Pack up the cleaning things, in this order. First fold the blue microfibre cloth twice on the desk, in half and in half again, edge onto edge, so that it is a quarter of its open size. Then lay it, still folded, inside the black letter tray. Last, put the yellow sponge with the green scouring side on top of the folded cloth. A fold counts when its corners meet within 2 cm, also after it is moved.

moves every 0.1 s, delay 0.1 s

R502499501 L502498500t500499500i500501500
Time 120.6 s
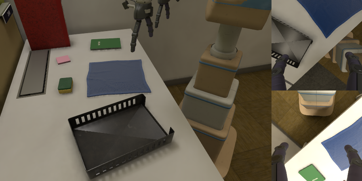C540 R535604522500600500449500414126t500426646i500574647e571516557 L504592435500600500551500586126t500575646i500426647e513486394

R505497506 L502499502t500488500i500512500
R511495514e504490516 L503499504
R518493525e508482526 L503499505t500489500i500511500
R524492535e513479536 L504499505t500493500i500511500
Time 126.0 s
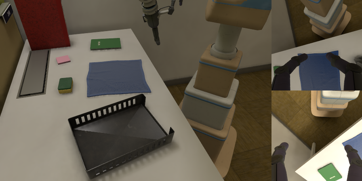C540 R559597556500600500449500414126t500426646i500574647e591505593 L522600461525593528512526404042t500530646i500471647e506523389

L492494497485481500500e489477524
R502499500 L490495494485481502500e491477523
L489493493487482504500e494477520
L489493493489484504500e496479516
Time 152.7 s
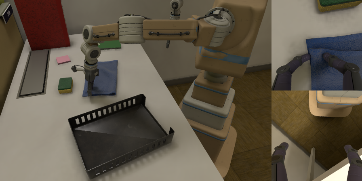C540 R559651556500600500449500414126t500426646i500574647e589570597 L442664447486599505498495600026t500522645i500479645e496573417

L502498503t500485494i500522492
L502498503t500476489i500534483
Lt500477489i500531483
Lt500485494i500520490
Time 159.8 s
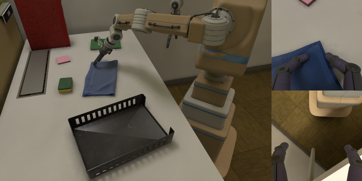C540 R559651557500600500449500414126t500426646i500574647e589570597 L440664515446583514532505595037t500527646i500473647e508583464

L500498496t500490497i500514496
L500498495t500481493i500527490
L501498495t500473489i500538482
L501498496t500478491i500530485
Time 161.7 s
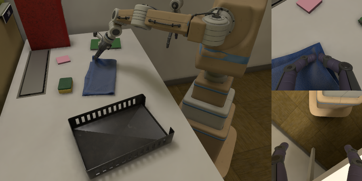C540 R559651557500600500449500414126t500426646i500574647e589570597 L440657517446583514532505595000t500510644i500493643e508579465

L502498499
hold
hold
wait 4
L501504499
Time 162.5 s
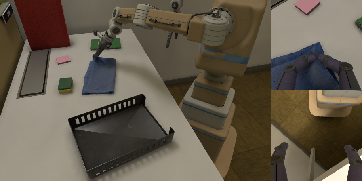C540 R559651557500600500449500414126t500426646i500574647e589570597 L440656518446583514532505595000t500510644i500493644e509580467

L500510501
L499515501
L499513501i500529482
L501507500t500487493i500519490
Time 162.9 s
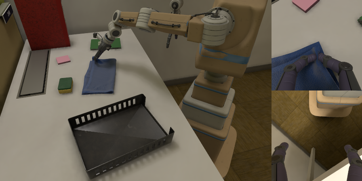C540 R559652557500600500449500414126t500426646i500574647e589570597 L439661519446583513532505595000t500510644i500493644e513585471

Lt500504499i500498499
Lt500516502i500482503
Lt500518502i500479503
Lt500515502i500481503
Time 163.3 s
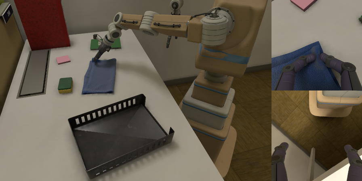C540 R559651557500600500449500414126t500426646i500574647e589570597 L438663520446583514532505595017t500519645i500485645e517590475

Lt500505500i500492501
hold
L502496497
L502487496
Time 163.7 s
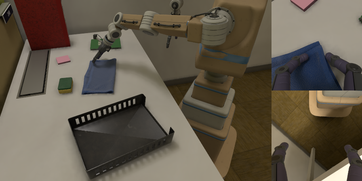C540 R559652557500600500449500414126t500426646i500574647e589570597 L438663520446583514532505595038t500528646i500473647e517590475

L503477494
L506472483500498499500e468468465
L507471472501496498500t500501500i500499500e467473455
L507478460501495497500e472481452
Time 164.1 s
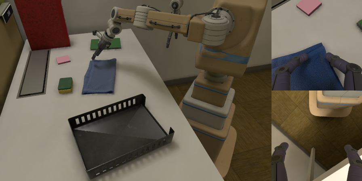C540 R559652557500600500449500414126t500426646i500574647e589570597 L439654516446583513530505595038t500528646i500473647e509581467

L509488450500494496500t500502500e477487450
L510496444500492496500i500499500e482490449
L510499442500491495500i500498500
L509499443500492495500t500501500
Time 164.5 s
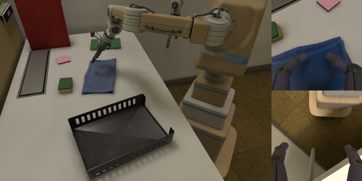C540 R559651557500600500449500414126t500426646i500574647e589570597 L442650497448585509522503598041t500530646i500472647e499574445

L509499443500492495500t500501500
L510499443500492495500t500501500i500499500
L510499443500491495500t500501500i500499500
L509499444500492495500t500501500i500498500
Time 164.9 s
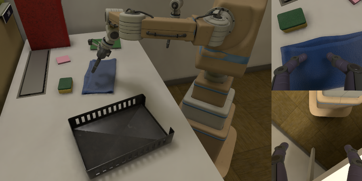C540 R559651556500600500449500414126t500426646i500574647e589570597 L445650473452588504511501599044t500531646i500470647e496572425

L509499445500492496500t500501500
L508503453500493496500t500502500
L507509465500493496500t500501500
L504510479500495497500
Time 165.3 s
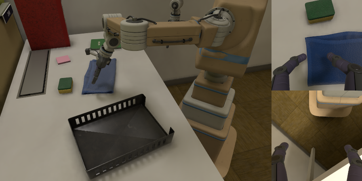C540 R559651556500600500449500414126t500426646i500574647e589570597 L447651453457590500501500600047t500532646i500469647e498572407

hold
hold
L502498501
hold
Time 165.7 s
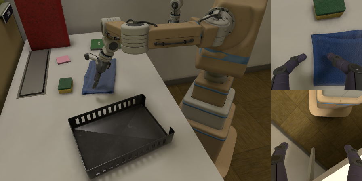C540 R559651556500600500449500414126t500426646i500574647e589570597 L448653449459591499497500600047t500532646i500468647e498574404

L501504501500500503500
L501512503499500507500
L502518505499500510500
L503520505500499509500
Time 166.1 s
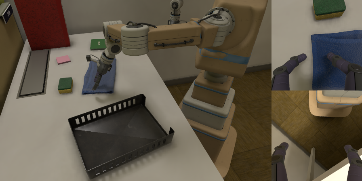C540 R559651556500600500449500414126t500426646i500574647e589570597 L448657450453589498497501600047t500532646i500468647e498575404

L502520503500500506500
L501518501500500503500
L501512500
L502505500
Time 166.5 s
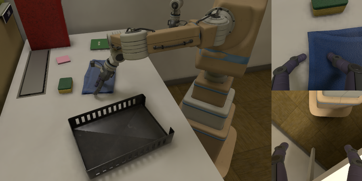C540 R559651556500600500449500414126t500426646i500574647e589570597 L448665451447585498497500600047t500532646i500468647e498580405

L502502500
L502502502t500500501i500501500
L502501503t500498500i500506499
L502501503t500489498i500519495
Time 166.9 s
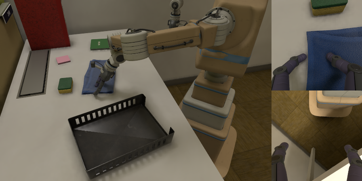C540 R559651556500600500449500414126t500426646i500574647e589570597 L448665452446584499496499600044t500529645i500469647e498581405

L502501503t500497501i500505500
L502501503t500495500i500507499
L502501503t500485496i500518494
L501501503t500476491i500534484
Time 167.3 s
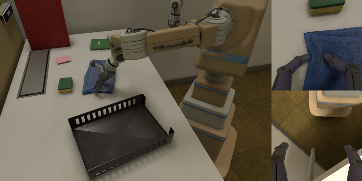C540 R559651556500600500449500414126t500426646i500574647e589570597 L448665453446584499496499600026t500522645i500479645e498581407

L501501503t500477490i500532484
L501500503t500482493i500524488
Lt500486495i500519491
Lt500489497i500516494
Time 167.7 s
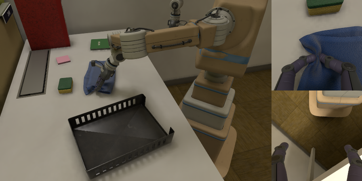C540 R559651556500600500449500414126t500426646i500574647e589570597 L447666454447585498496500600003t500511642i500491642e497582409

L502500501t500493498i500512496
Lt500485493i500523489
Lt500483492i500524487
Lt500482491i500526486
Lt500481490i500528484
L501498501t500480490
L502490504
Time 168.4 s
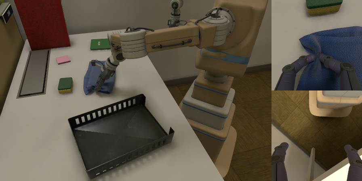C540 R559651556500600500449500414126t500426646i500574647e589570597 L448665455447585498496500600003t500511643i500491643e497582409

L503480509
L504468516i500529483
L504460523t500479489e496478522
L504462531e496471533
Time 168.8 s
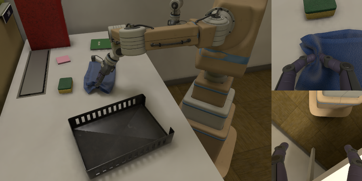C540 R559651556500600500449500414126t500426646i500574647e589570597 L448659458447585498497500600003t500511644i500491643e497578411

L502467539e499469543
L501478545e501473552
L499488548e504485554
L498495549e506498554
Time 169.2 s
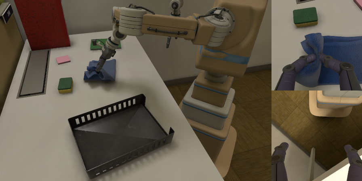C540 R559652556500600500449500414126t500426646i500574647e589570597 L449647473447585498497500600003t500511644i500491643e496567427

L500501546e508507550
L500503538e509508542
L500502526
L501501513
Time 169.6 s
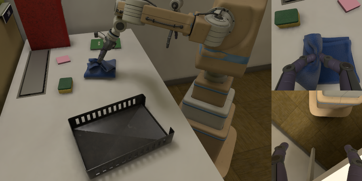C540 R559652557500600500449500414126t500426646i500574647e589570596 L448646492447585498496501600003t500511644i500491643e500567446

hold
hold
L501499499
hold
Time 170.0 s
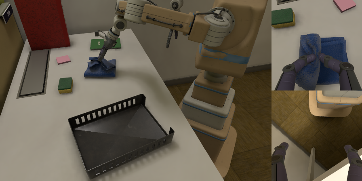C540 R559651557500600500449500414126t500426646i500574647e589570597 L448647496447585498496500600003t500511644i500491643e501567450

hold
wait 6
L502498508
L503498516
L503498514
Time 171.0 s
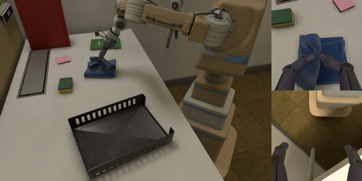C540 R559651556500600500449500414126t500426646i500574647e589570597 L448647498447585498497500600003t500511644i500491643e501568451

hold
hold
hold
hold
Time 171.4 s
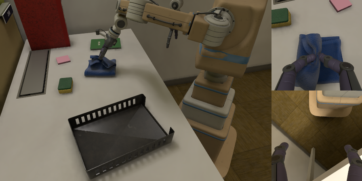C540 R559651556500600500449500414126t500426646i500574647e589570597 L449647500447585498497500600003t500511644i500491643e503568455

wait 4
L501505503500500497500
L500513506500500495500
L500519509501500495500
L501521511501501497500
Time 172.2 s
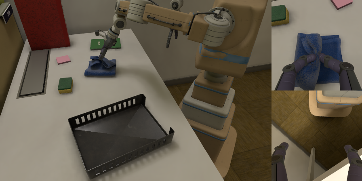C540 R559651557500600500449500414126t500426646i500574647e589570597 L448650502450587498496501600003t500511644i500491643e504570457

L502519510500501502500
L502515508500500507500
L502508504500500506500t500487494i500520490
Lt500503500i500500499
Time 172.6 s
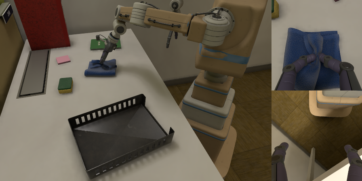C540 R559652557500600500449500414126t500426646i500574647e589570597 L448658506449586498497500600003t500511644i500491643e506577463

Lt500514502i500485503
Lt500516502i500482503
Lt500514502i500481503
Lt500505500i500492501
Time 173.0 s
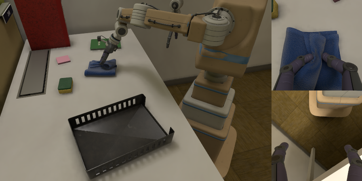C540 R559651557500600500449500414126t500426646i500574647e589570597 L448659506447585498497500600025t500522646i500481646e506577463

Li500498500
L500499501t500498500i500502500
L496501507500504503500t500495499i500508498
L491503515501510506500t500490498i500515496
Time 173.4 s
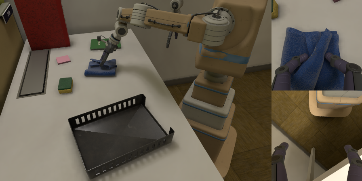C540 R559651557500600500449500414126t500426646i500574647e589570597 L448659507447585498497500600038t500527646i500473647e507578463

L487502521501514508500t500489497i500516495
L484500525502515508500t500494499i500508498
L484499527502516509500i500502501
L484497527502516509500t500500501i500498502
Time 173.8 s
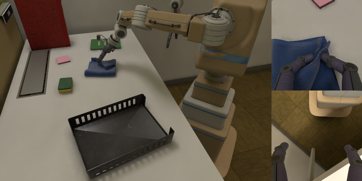C540 R559651557500600500449500414126t500426646i500574647e589570597 L443660515440580509513499599012t500517643i500488643e508581465

L485496524502516509500t500501501i500497502
L488492520502514508500t500501501
L495480509501509506500t500503501i500495501e494495491
L503470497501504502500t500506501i500493501
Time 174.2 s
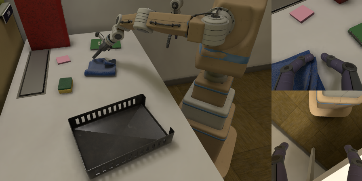C540 R559652557500600500449500414126t500426646i500574647e589570597 L436659526435572524534500594015t500517645i500485645e510584467

L509469480502498496500t500512501i500486502
L513476468502494490500t500507501i500492502
L515485460503492487500t500509501i500490501
L516492456503491485500t500505500
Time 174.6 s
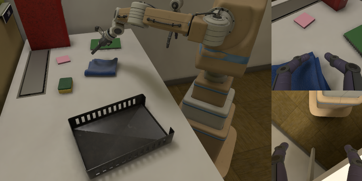C540 R559651557500600500449500414126t500426646i500574647e589570597 L439648520438574525534497594036t500527646i500475647e503573456

L516495453503491484500t500506500i500493500
L516496453503491484500
L516497452503490484500t500504500i500495500
L516500455502490484500t500504500i500495500
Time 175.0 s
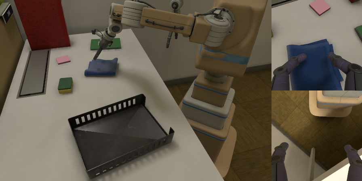C540 R559651557500600500449500414126t500426646i500574647e589570597 L445646503451584522521487597049t500533646i500468647e498567439

L512507466502491485500
L508513479502492486500
L504511489501495491500
hold
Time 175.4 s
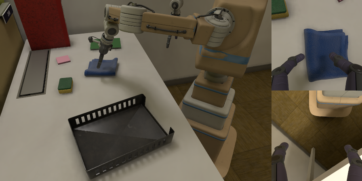C540 R559651556500600500449500414126t500426646i500574647e589570597 L449649488466592520505481598057t500537646i500463647e496568428

hold
hold
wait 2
L501499501
L501499502
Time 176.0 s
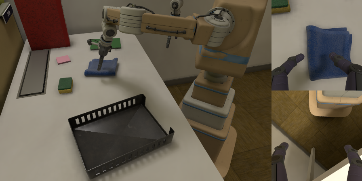C540 R559651556500600500449500414126t500426646i500574647e589570597 L450650487469593520503480598057t500537646i500463647e496568428

hold
hold
hold
L503499512496499503500t500499500i500501500
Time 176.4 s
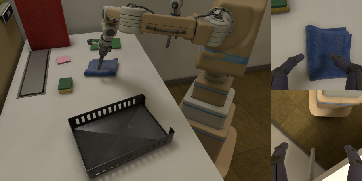C540 R559651556500600500449500414126t500426646i500574647e589570597 L449651488469593520503480598057t500537646i500463647e496569429

L505500525492498506500
L507501539489497509500t500494499i500509498
L508502544487497511500t500497500i500504500
L508502545487497511500t500491499i500512498
